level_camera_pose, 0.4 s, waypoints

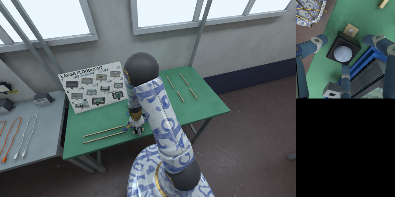R -69 772 384, 0 100 1, -29 -1 96, 71, tips 0 -44 147, 37 21 146, -37 22 147. Base. Camera 1604, 0 77 64, 100 0 0
R483693346500600501471499596071t500500500i500500500m500500500 B500500500

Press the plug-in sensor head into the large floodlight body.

R483693346500600501472499596055t500509500i493497500m508495500
